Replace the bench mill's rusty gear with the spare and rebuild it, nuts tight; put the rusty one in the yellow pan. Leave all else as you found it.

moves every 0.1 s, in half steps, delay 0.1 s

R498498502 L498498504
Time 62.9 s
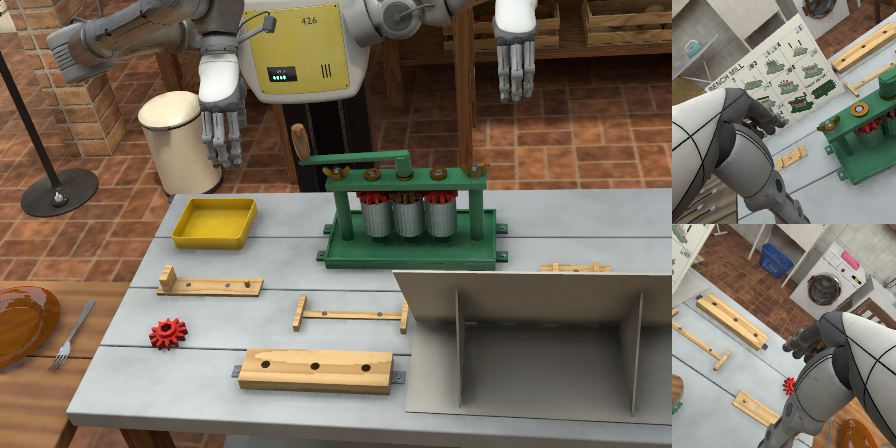C539 R432680533500600501489501401104t509490633i525612635m507613635r489613631e356654588 L551676553500600500510500599104t509510633i525388635m507387635r489387631e601662645

hold
Rr500489501
Rr499455493
Ri501500500r499437468
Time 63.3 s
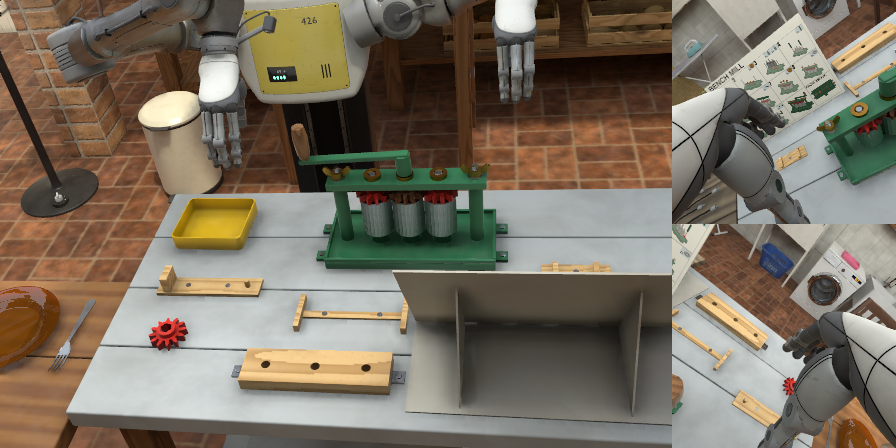C539 R432680533499600501489501401104t509490633i525612635m507613635r488597632e357654588 L551676553500600500510500599104t509510633i525388635m507387635r489387631e600662645

Rr500446443
Rr501474449
hold
Rr501500492
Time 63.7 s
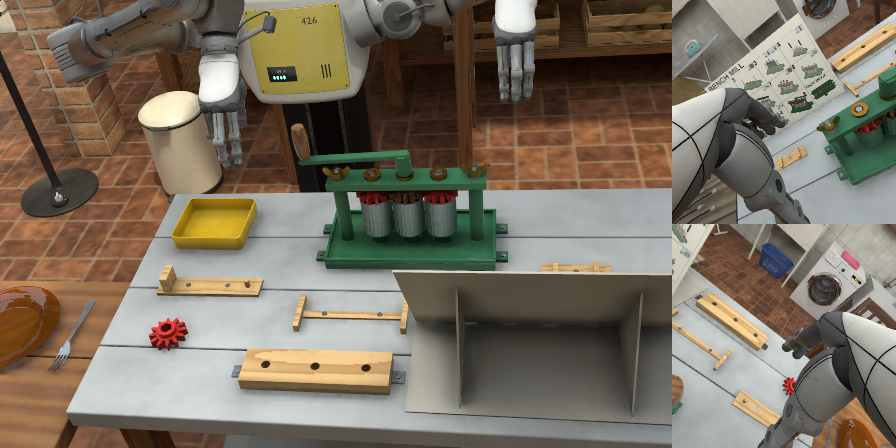C539 R432680533499600501489501401104t509490633i526612635m507613635r489543574e357654588 L551676553500600500510500599104t509510633i525388635m507387635r489387631e600662645

Rr500500497
hold
Rr500500499 Lr499511501
Lr499545493
Li501500500r500564468
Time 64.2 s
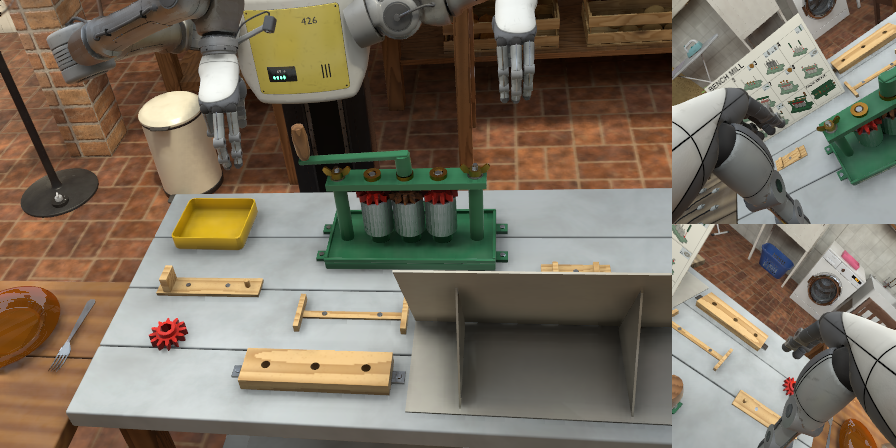C539 R432680533499600501489501401104t509490633i526612635m507613635r489543571e357654588 L551676553500600500510500599104t509510633i525388635m507387635r488403632e600662645

Lr501555444
Lr502526449
hold
hold
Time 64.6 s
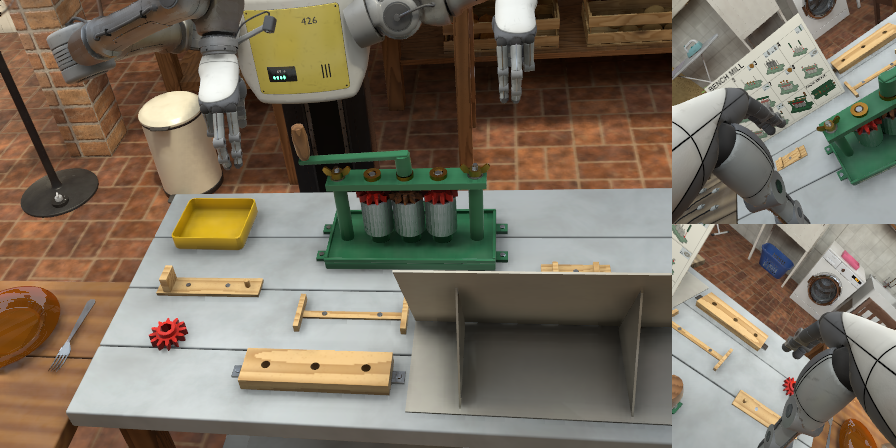C539 R432680533499600501489501401104t509490633i526612635m507613635r489543571e357654588 L551676553500600500510500599104t509510633i526388635m507387635r489457573e600662645

Lr500499497
hold
L498498502r500500499
L494498499500502500500e498494498
L490500499e497494494
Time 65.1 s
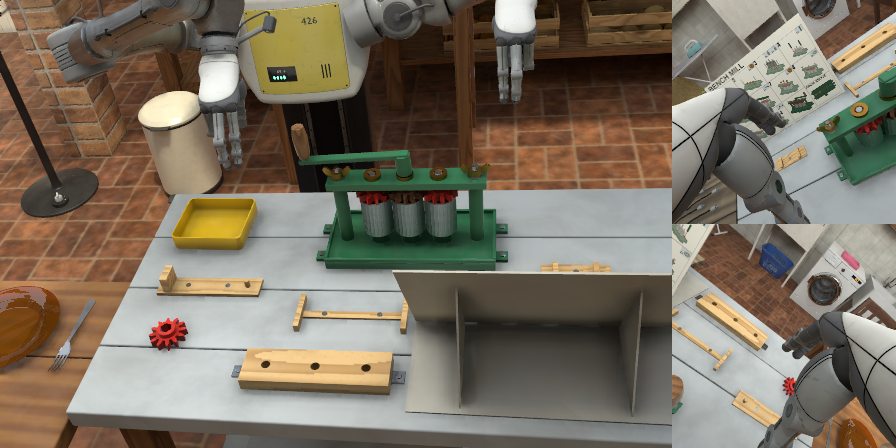C539 R432680533499600501489501401104t509490633i526612635m507613635r489543571e357654588 L551676553500600500511500599104t509510633i526388635m507387635r489457571e600661645

L488502497500502500500e497492494
L488502497500504500500e497490494
R498498504 L486500497e497492492
L486500495498504500500e495490491
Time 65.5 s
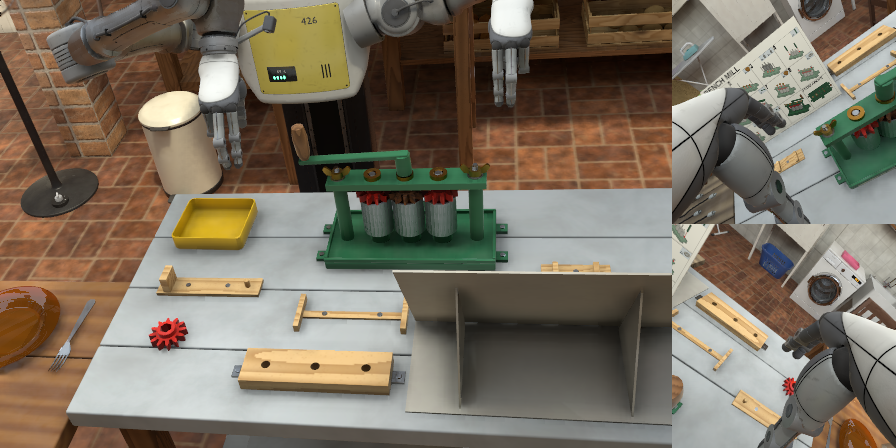C539 R432680533499600501489501401104t509490633i526612635m507613635r489543571e356654588 L548677551500600501513499599104t509510633i526388635m507387635r489457571e600659644

L488498495e495492489
L488498497500502500500e497494490
L488498497500504500500e497496488
L490498497e497498488
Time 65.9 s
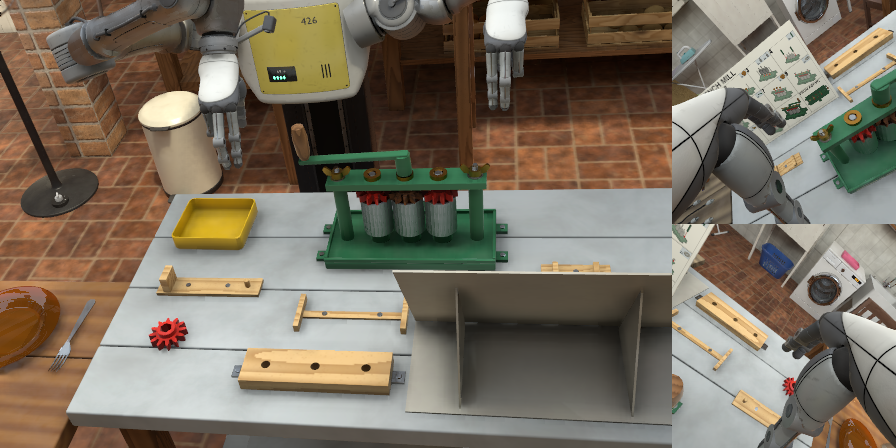C539 R432680533499600501489501401104t509490633i526612635m507613635r489543571e356654588 L546677549500600500516500599104t509510633i526388635m507387635r489457571e599657643

L492498499e499498492
L494498501e499498494
L494496501e499500494
Le499502492
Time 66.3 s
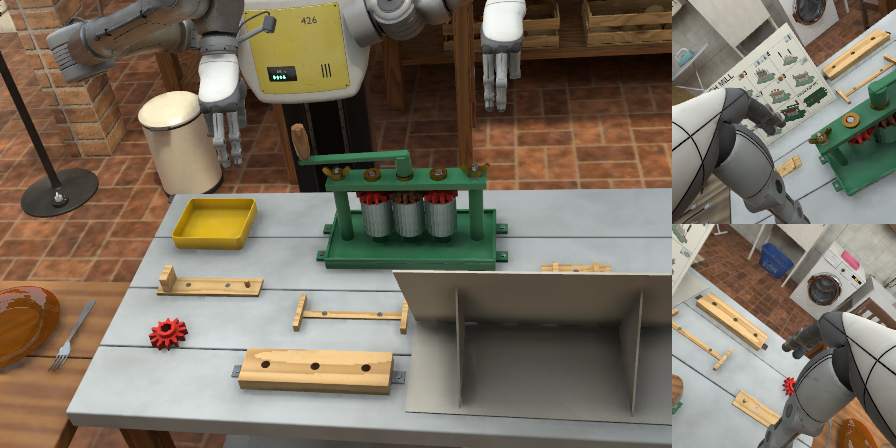C539 R432680533499600501489501401104t509490633i526612635m507613635r489543571e356654588 L545677549500600500516500599104t509510633i526388635m507387635r489457571e598656642

hold
hold
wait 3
L498496504
L497496506
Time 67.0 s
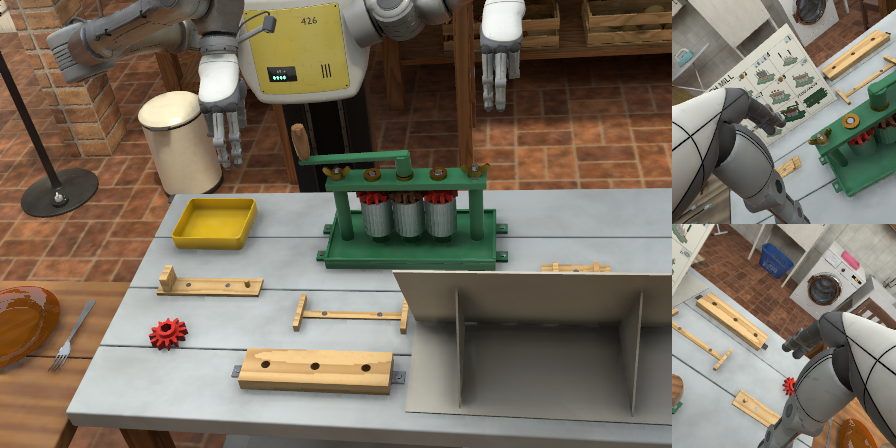C539 R432680533499600501489501401104t509490633i526612635m507613635r489543571e356654588 L545677549500600500516500599104t509510633i526388635m507387635r489457571e598656642

hold
hold
hold
R510494505t501504501i500498501m500498500 L496500500t501496501i500503501m500502500
R523488506t501507501i500494501m500494500 L494504495t501493501i500506501m500506500
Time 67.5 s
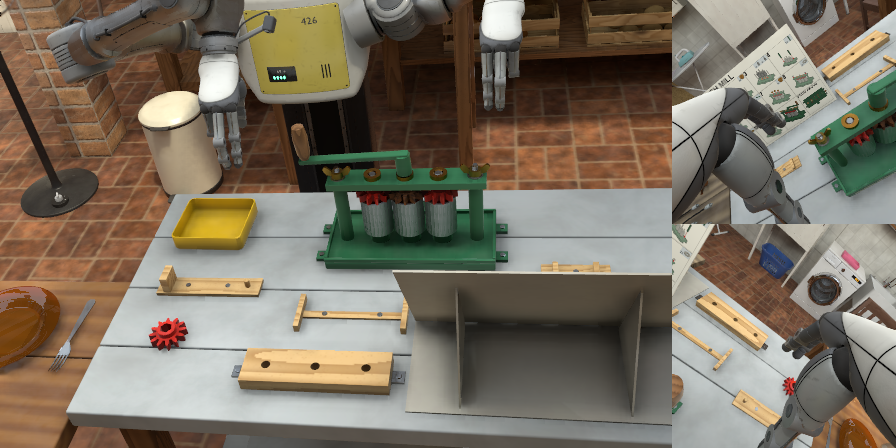C539 R432680533499600501489501401104t509490633i526612635m507613635r489543571e357654587 L545677549500600500516500599104t509510633i526388635m507387635r489457571e598656642

R545478511500502500500t502510500i500491500m500491500 L493512489t502490500i500509500m500509500
R565472513t502510500i500492499m500490500 L490518481t502490500i500510500m500510500
R583466514498502500500t502510500m500489500 L487526475t502490500i500509499m500511500
R591470517498504500500t502510500i500495499m500489500e585456497 L483530468t502490500i500510500m500511500
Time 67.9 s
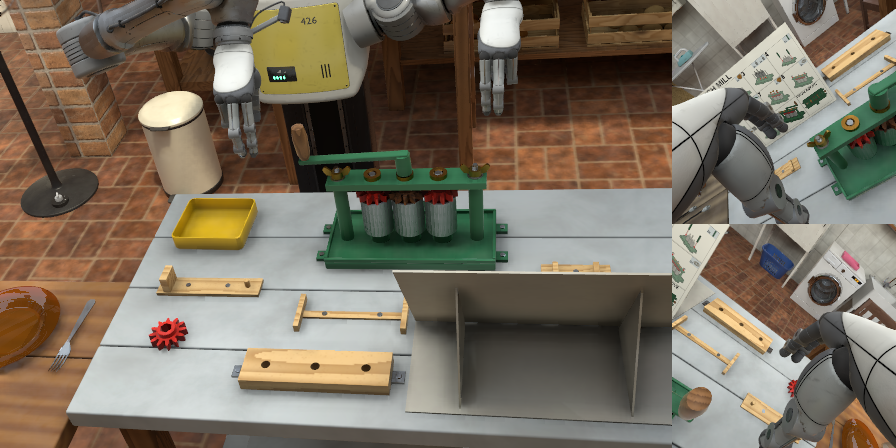C539 R446674535499600501488501401081t511503634i526601635m506601635r489543571e369649585 L543681545500600501516499599081t511497634i526400636m506399635r489457571e598659637

R594490520t502510500i500493500m500489500e585462499 L482536462t502489500i500510500m500511500
R593514519500504498500t502511500i500490500m500489500 L480538460t502489500i500511500m500511500
R581544516t502510500i500489500m500489500 L480536462t502490500i500511500m500511500
R567564513498502498500t501503500i500489500m500495500 L480534464t500496500i500502500m500502500
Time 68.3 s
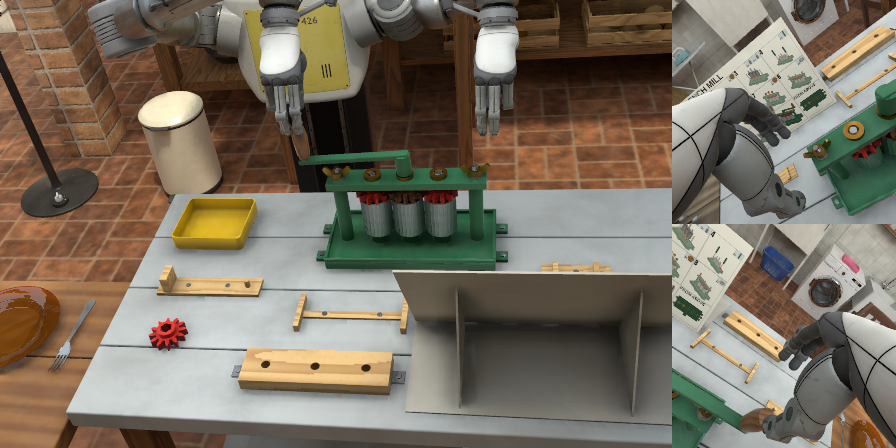C539 R466677538499600501485501401056t513516634i526590635m506587635r489543571e386644584 L539689536500600501516499599054t513484634i526414635m506413635r489457571e597666627

R553572511498502498500t500502500i500495500m500495500 L483528470t501482497i499508499m500509498r500499498
R543566512t500502500i500495500 L486520478t500501500i500502500m500502500r500499500
R529550509500502500500t500504500i500498500 L491512487t500501500i500501500m500501500r500500501
R517530508t501518497i499491499m500491498r500501498 L495506493i501500500m500499501
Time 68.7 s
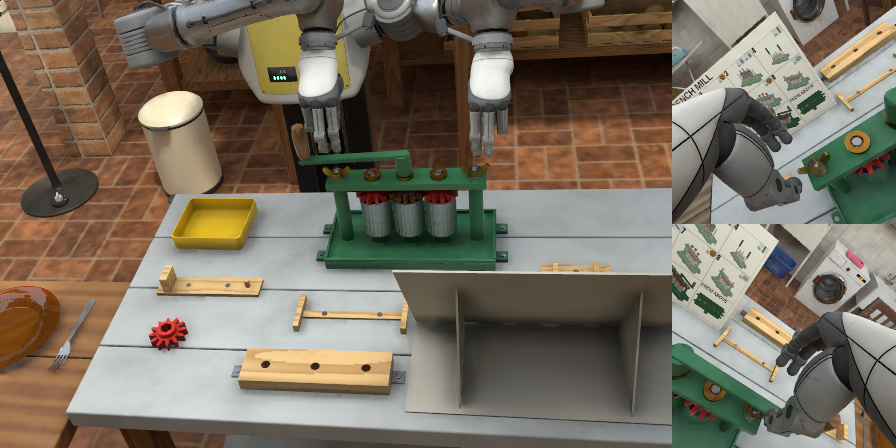C539 R475691540500600500483500401047t513519634i526583635m506582635r489543571e394650581 L537694531500600501516499599045t514479634i525418635m506418635r489456571e595670621

R508512505t500501500i500499500m501500500r501500500
Rm500502500r500500501 Li500501500
R498498502
hold
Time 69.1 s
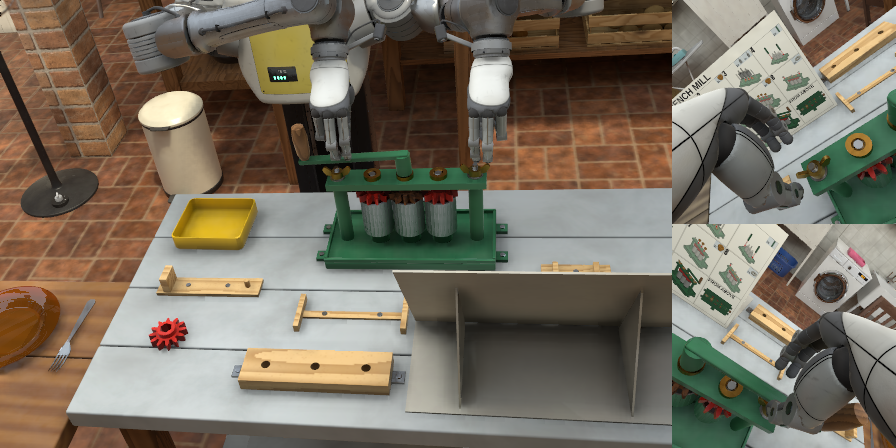C539 R477692540500600500483500401043t514522634i525581635m507581635r489543571e395651581 L536695530500600500516500599046t514480634i526418635m506418635r489457572e595670621

hold
hold
R496496504
hold
hold
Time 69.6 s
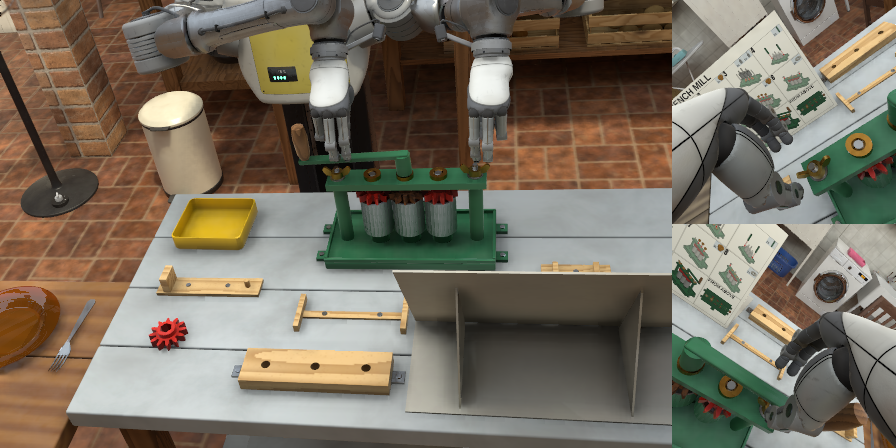C539 R476692540500600500483500401046t514520634i526582635m506582635r489543572e395651581 L536695530500600500516500599046t514480634i526418635m506418635r489457572e595670621

hold
R498510504t500502500i500499500m500499500 L498498502
R498522504t501505500i500495500m500495500
R498528502t501508500i500492500m500492500
R500526502t502510500i500490500m500490500
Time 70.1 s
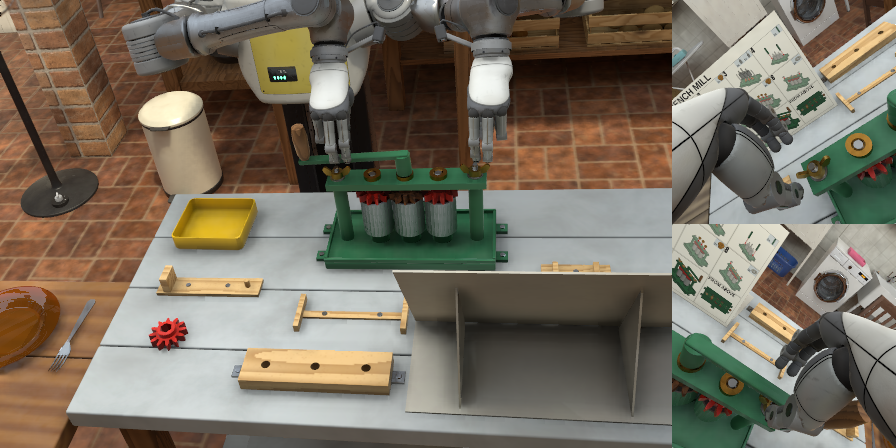C539 R476695540500600500483500401040t514523634i526579635m506579635r489543572e394653580 L536695530500600500516500599046t514480634i526418635m506418635r489457572e595670621

R500514504t502510500i500489500m500489500
Rt501509500i500489500m500489500
R498498504t500501500i500499500m500499500
Rt501509497i499495498m500496498r500500498
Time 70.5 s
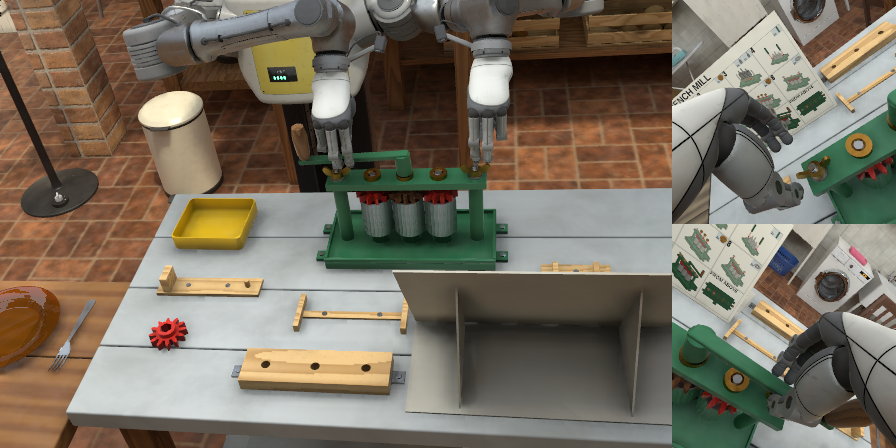C539 R476698540500600500483500401016t516534634i526566636m506567635r489543572e394654580 L536695530500600500516500599046t514480634i526418635m506418635r489457572e595670621

Rt502519493i498492497m500492496r500500497
Rt503526490i498486495m500486494r500500497
Rt502524491r500500497
Rt502524491m499488495r500500497
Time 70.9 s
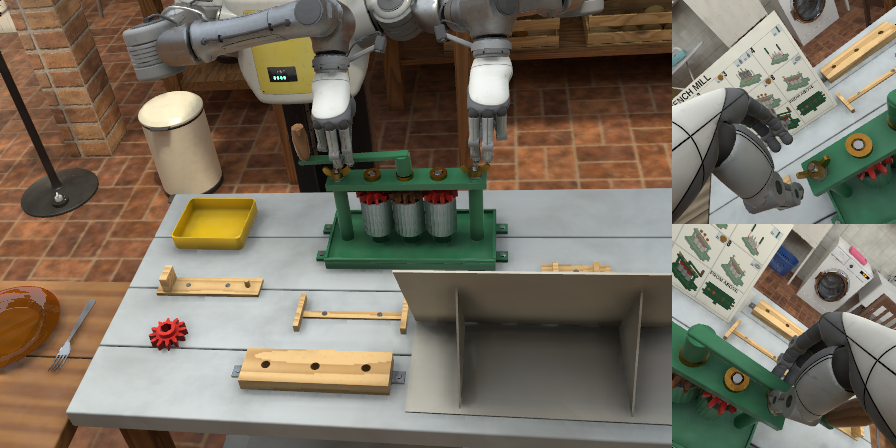C539 R476698540500600500483500401013t516537633i525566635m507566634r489543568e394654580 L536695530500600500516500599046t514480634i526418635m506418635r489457572e595670621

Rt502524491i498488496r500500497
Rt502524491r500500497
Rt502524491r500501497
R498492502t502524491r500501497
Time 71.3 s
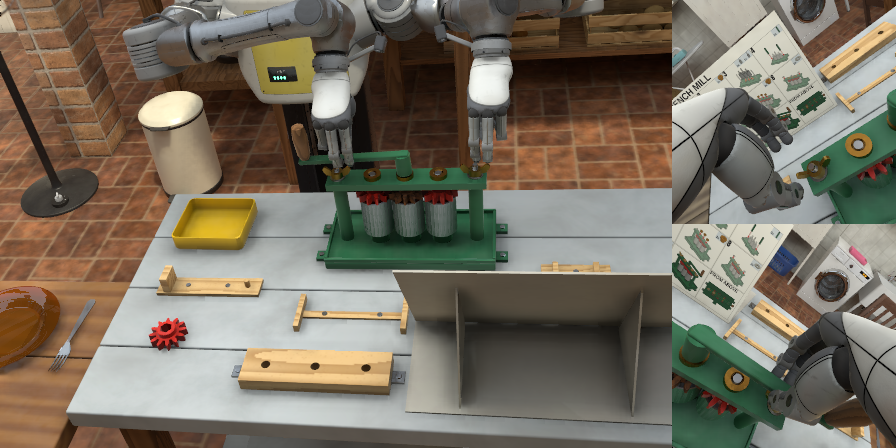C539 R476698541500600500483500401013t516537633i525566635m507566634r489544564e394654580 L536695530500600500516500599046t514480634i526418635m506418635r489457572e595670621

R498482502t502524491r500501497
R498472502t502523491
R498466504t502523491r500501498
R498464504t502523491
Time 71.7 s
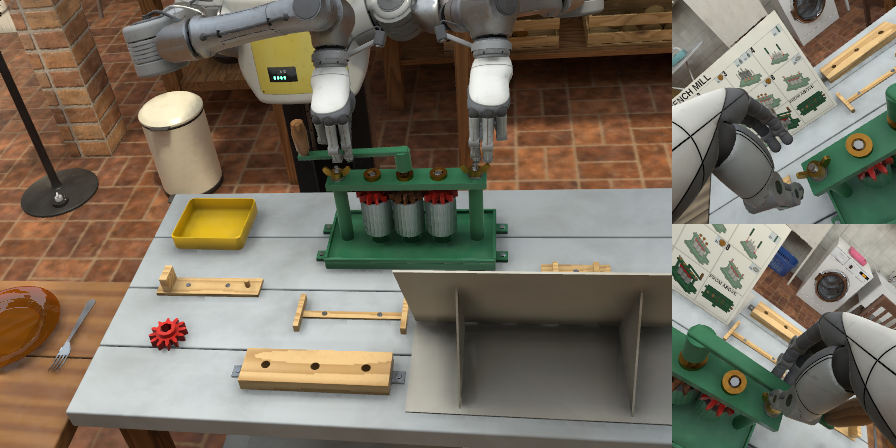C539 R476694540500600500483500401013t516537633i525566635m507566635r489545561e395652581 L536695530500600500516500599046t514480634i526418635m506418635r489457572e595670621

R498464502t501523491r500502499e508492503
R498466502t501523491
R498470502t501523491
R498480504t501523491
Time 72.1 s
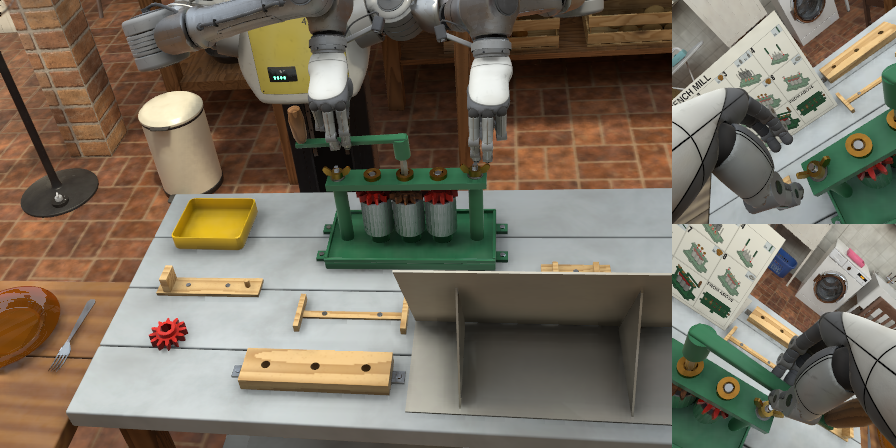C539 R476688540500600500483500401013t516537633i525566635m507566635r489547560e395649582 L536695530500600500516500599046t514480634i526418635m506418635r489457572e595670621

Rt501523491
Rt501523491
Rt501523491
R496496502t501523491
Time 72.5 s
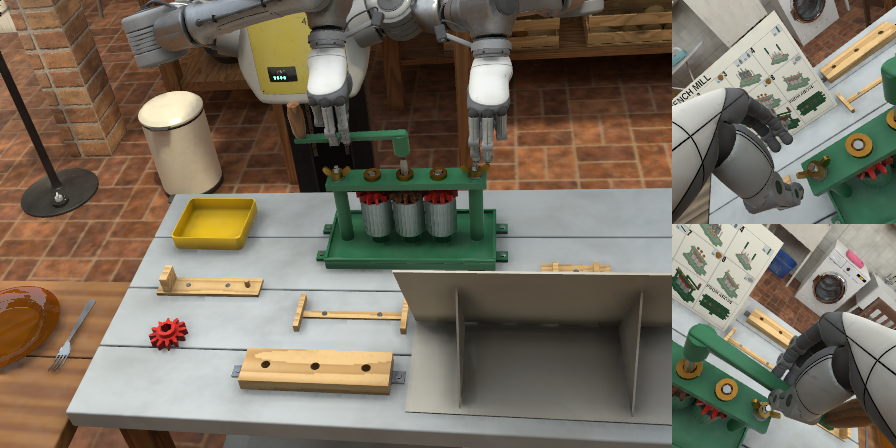C539 R476687540500600500483500401013t516537633i525566635m507566635r489547560e395649582 L536695530500600500516500599046t514480634i526418635m506418635r489457572e595670621

R490492501t501523491
R478490498t501523491
R453504491t501523491
R429524485t501523491
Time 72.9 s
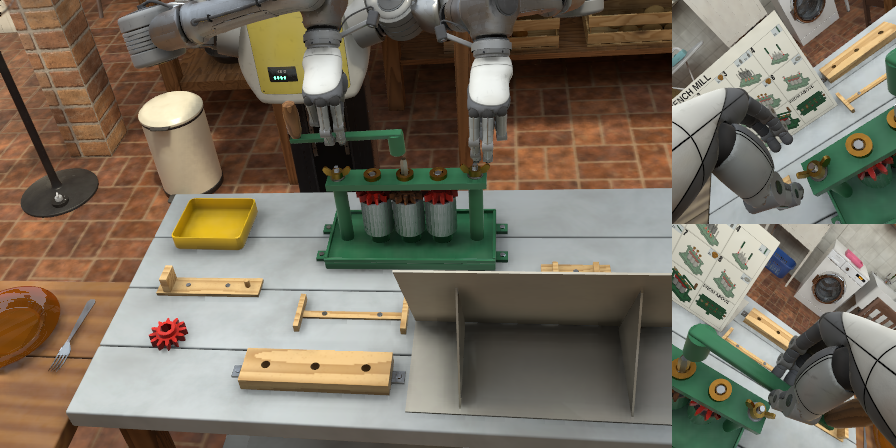C539 R472687539500600500483500401013t516537633i525566635m507566635r489547560e391649582 L537695530500600500516500599046t514480634i526418635m506418635r489457572e595670621

R411540481t501523491
R408546479t501523491
R406550478500500502500t500523491
R406550478t500523491
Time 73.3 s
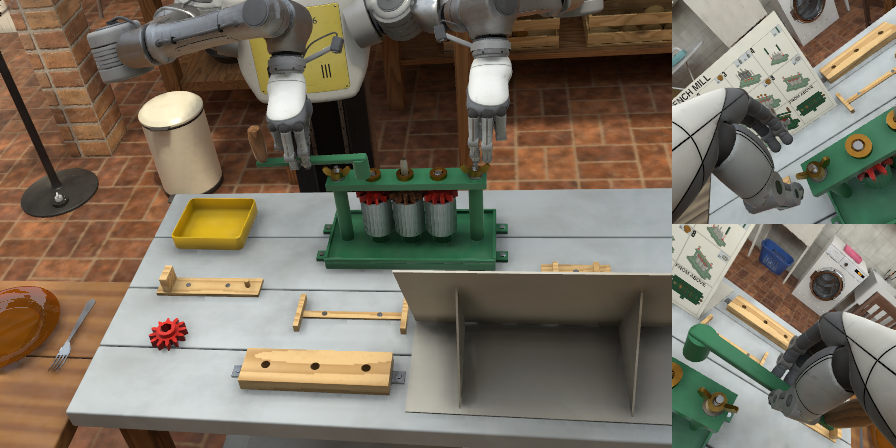C539 R451698534499600500483500401013t516537633i525566635m507566635r489547560e373655582 L536695530500600500516500599046t514480634i526418635m506418635r489457572e595670621

R406550480t500523491e419544510
R406550480t500523491
R406550478500498502500t500523491
R406550478t500523491
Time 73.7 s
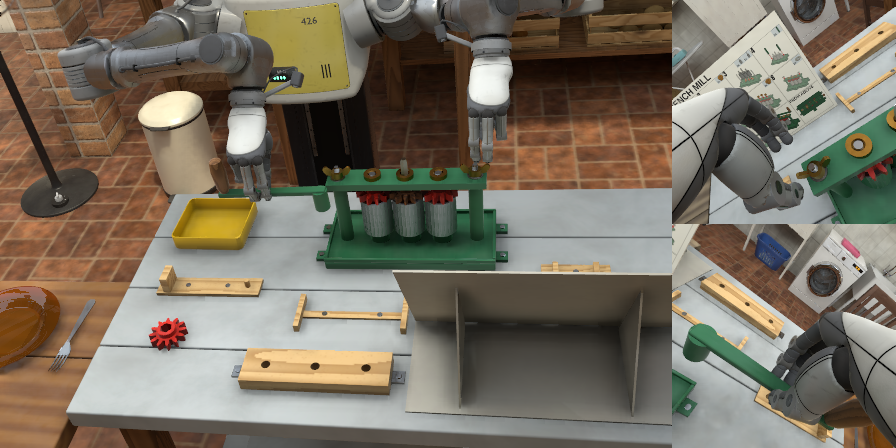C539 R433708530499600500484500401013t516537633i525566635m507566635r489547560e355663585 L536695530500600500516500599046t514480634i526418635m506418635r489457572e595670621

R408550479t500523491
R406550478t500523491
R406550478t500523491
R407552481t500523491
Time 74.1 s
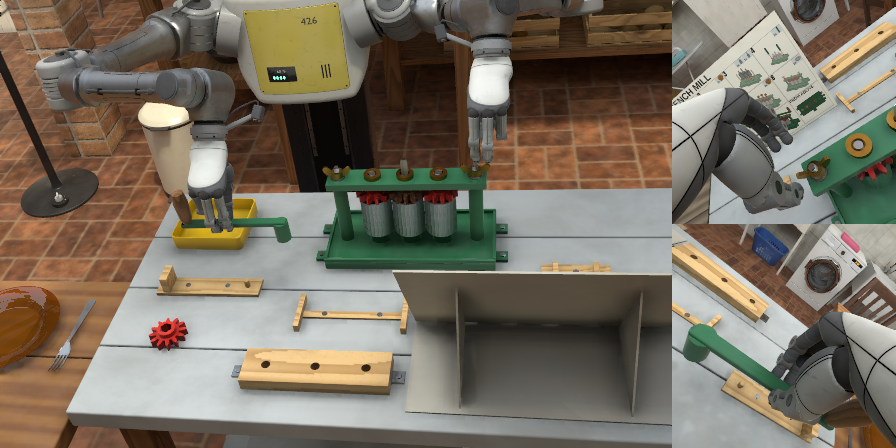C539 R414719525498600500484500401013t516537633i525566635m507566635r489547560e341671592 L536695530500600500516500599046t514480634i526418635m506418635r489457572e595670621

R415552481500500502500t500523491
R425550482t500523491
R449542489t500523491
R472530497t500523491
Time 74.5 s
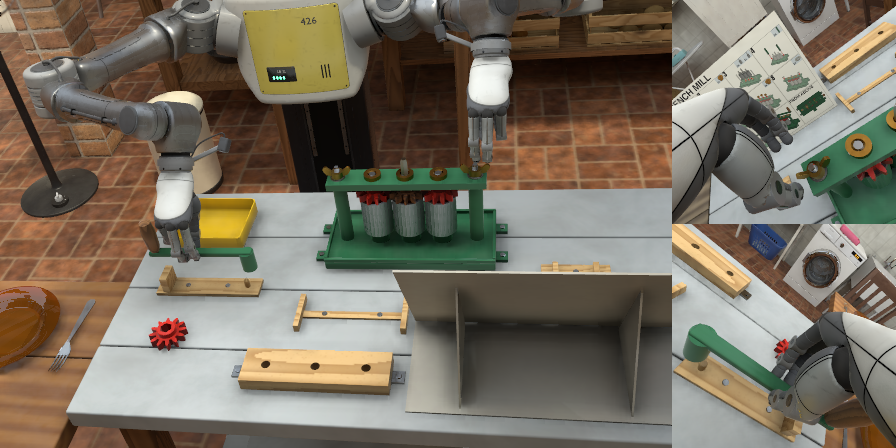C539 R399730521498600501484500401013t516537633i525566635m507566635r489547560e332676597 L536695530500600500516500599046t514480634i526418635m506418635r489457572e595670621

R490514501t499523491
Rt499523491
Rt499523491
Rt499523491
R498498502t499523491
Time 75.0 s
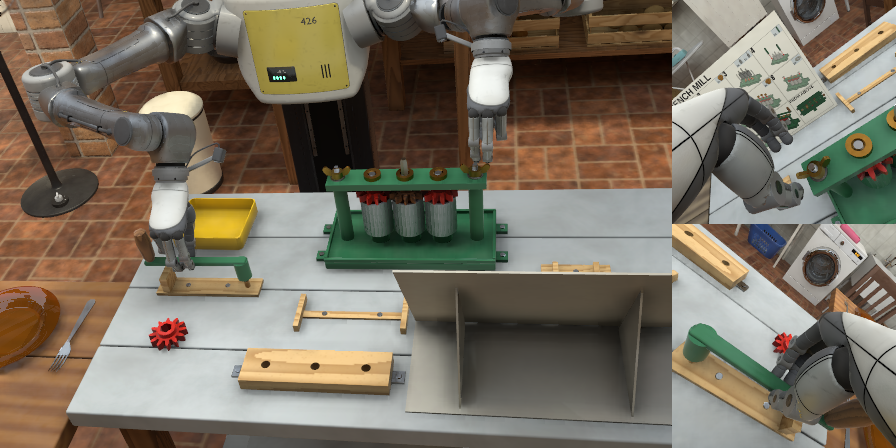C539 R397732521498600500484500401013t516537633i525566635m507566635r489547560e331678598 L536695530500600500516500599046t514480634i526418635m506418635r489457572e595670621

R500502502498498502500t499523491
R500510500t499523491
R502516502t499523491
R500520502t499523491
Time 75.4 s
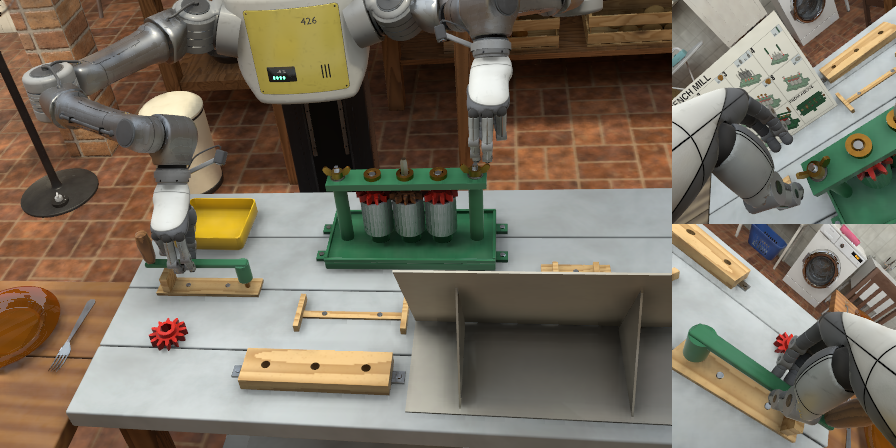C539 R398735520497600500485499401013t516537633i525566635m507566635r489547560e331679598 L536695530500600500516500599046t514480634i526418635m506418635r489457572e595670621

R500520502t499523491
R498518502t499523491
Rt499523491
Rt499523491
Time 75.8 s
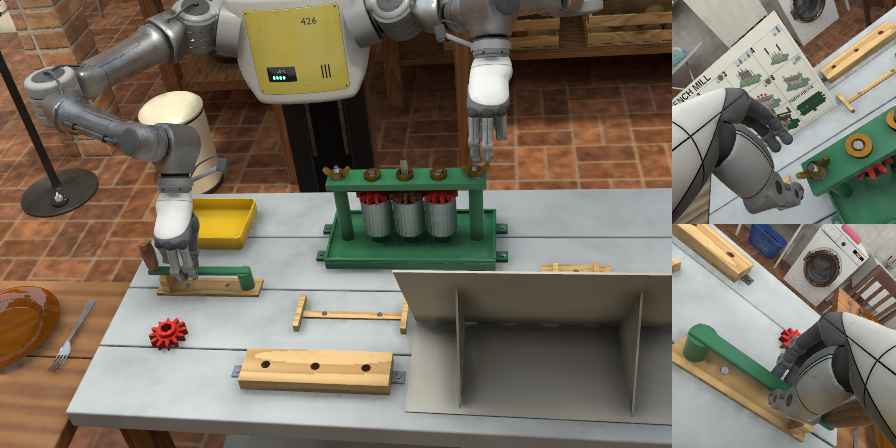C539 R398738520497600499485499401013t516537633i525566635m507566635r489547560e331680597 L536695530500600500516500599046t514480634i526418635m506418635r489457572e595670621

R500500504t499523491
Rt498523491
R498502502t499518493i499490497m500490496 L498498502
R498500502t499507498i500496499m500496499 L490506501
Rt500499500i500501500m500501500 L482516498
L478524496
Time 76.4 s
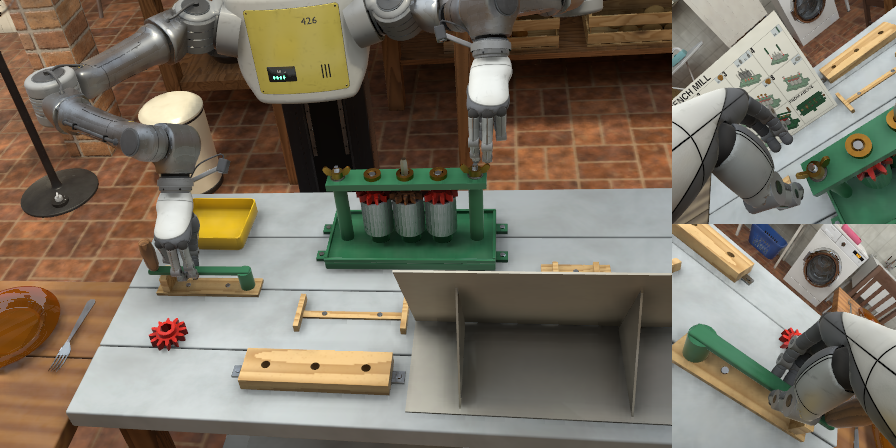C539 R398738521497600499485499401014t516536633i526566635m507566635r489547560e331680597 L535696530500600500516500599046t514480634i526418635m506418635r489457572e595671620

R498498502i499501500m500501500 L478524496
R498488502t500500499i500501500m500501500 L486514499
R500476502t500498500i500503500m500503500
R512464505500500500500t499493500i500507500m500506500r500499503 L498498504
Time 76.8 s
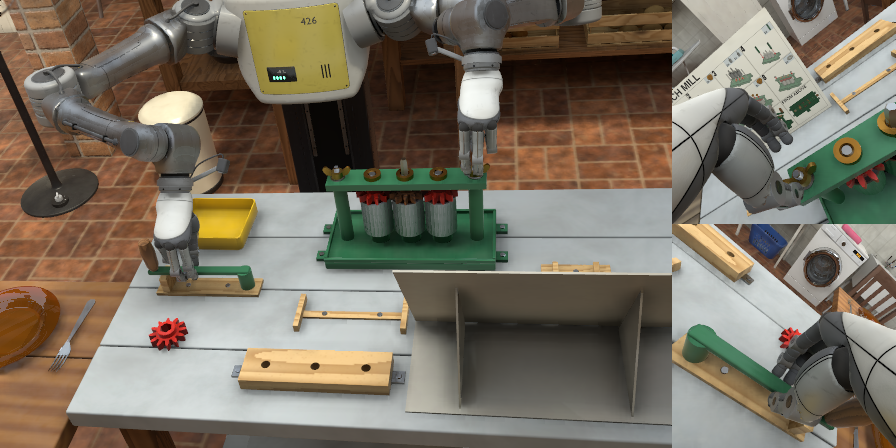C539 R398737520497600500485499401017t516535633i525568635m507568635r489547560e331679598 L532700529500600500516500599046t514480634i526418635m506418635r489457572e595673618

R523458508t498489501i500510500m500510500r500499505
R543444512t498487500i500511500m500511500r500499506
R558430518500500498500t498491500r500499506
R572426521t499495500r500499505
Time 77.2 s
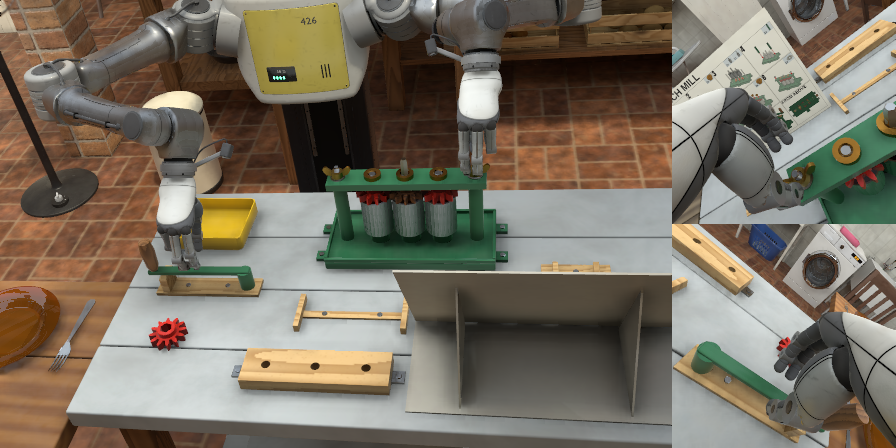C539 R404727522497600500485499401040t514523634i525579635m507579635r489546566e336674595 L532700529500600500516500599046t514480634i526418635m506418635r489457572e595674618

R580430524r500498504
R588440525
R594450526500502498500
R598458528r500500501
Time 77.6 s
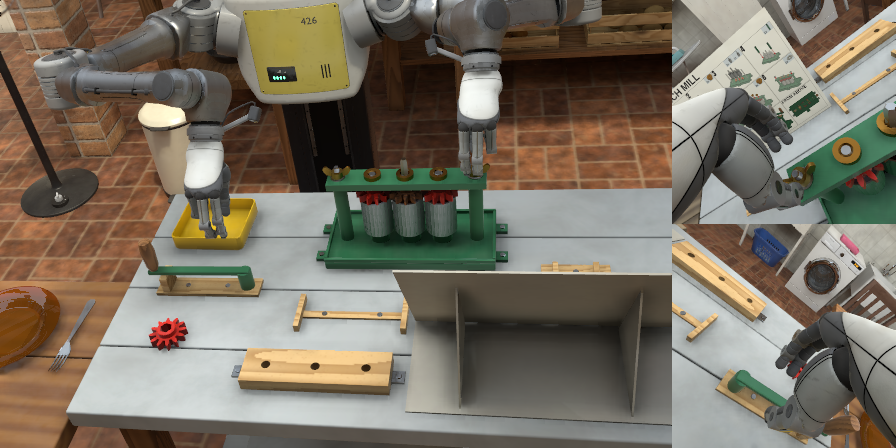C539 R425713527498600500484499401045t514520634i525581635m507581635r489543571e349666588 L532700529500600500516500599046t514480634i526418635m506418635r489457572e595674618

R599462530
R599462530500500498500e585484470
R600462528
R598464528
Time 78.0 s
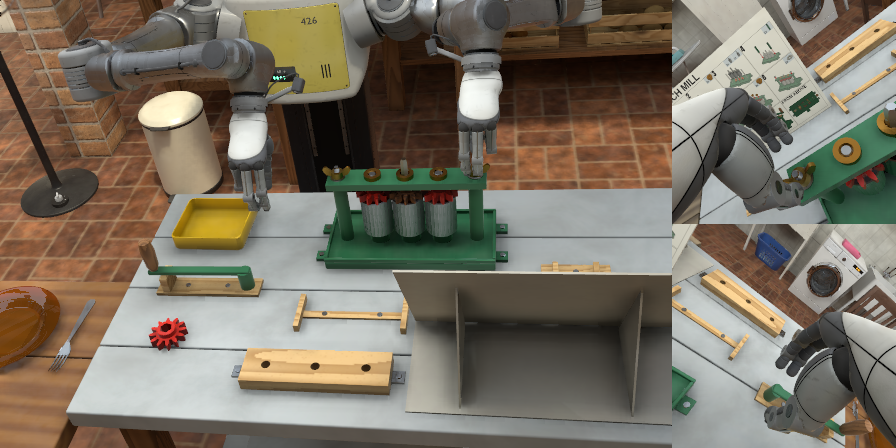C539 R446705533499600500484500401045t514520634i525581635m507581635r489544571e366661582 L532700529500600500516500599046t514480634i526418635m506418635r489457572e594674618

R598466528500500498500
R596470528
R588476527
R562492520
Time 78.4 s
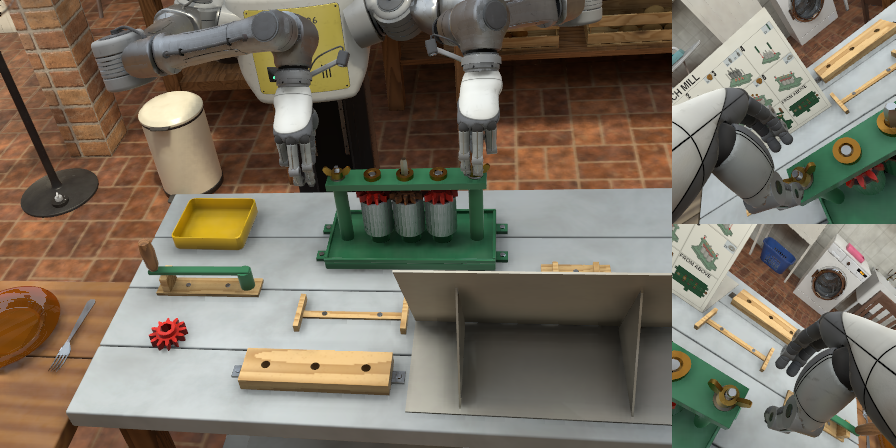C539 R464699537499600500483500401045t514520634i525581635m507581635r489544571e385656580 L532700529500600500516500599046t514480634i526418635m506418635r489457572e594674618

R535504512
R512508505
hold
hold
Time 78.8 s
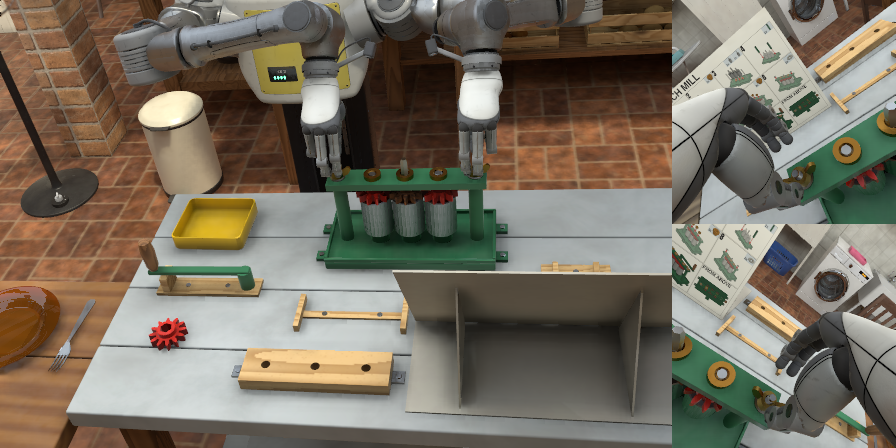C539 R471700539499600500484500401045t514520634i525581635m507581635r489544571e389656580 L532700529500600500516500599046t514480634i526418635m506418635r489457572e594674617

hold
R498508502 L500506502
R498518502 L498516502
R498522502 L498522502
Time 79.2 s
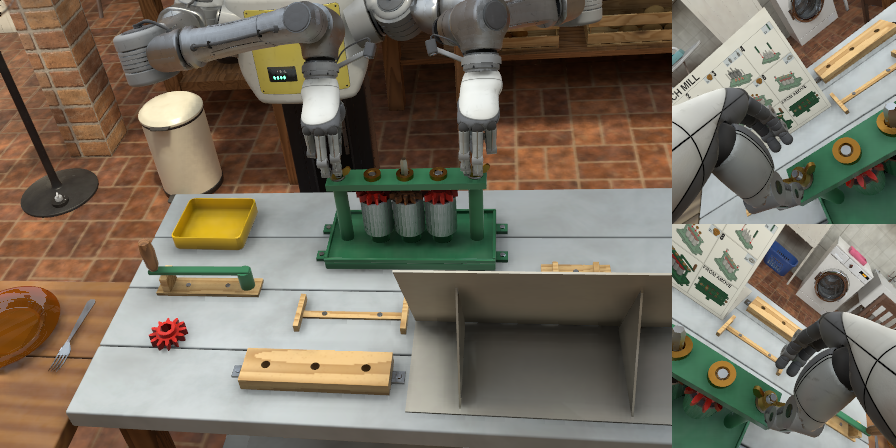C539 R471702539499600500484500401045t514520634i525581635m507581635r489544571e389657579 L532702529500600500516500599046t514480634i526418635m506418635r489457572e595674618

R496520502500500498500 L496520502
R488512503 L486510503
R476502500 L474502499
R465498488 L465498488
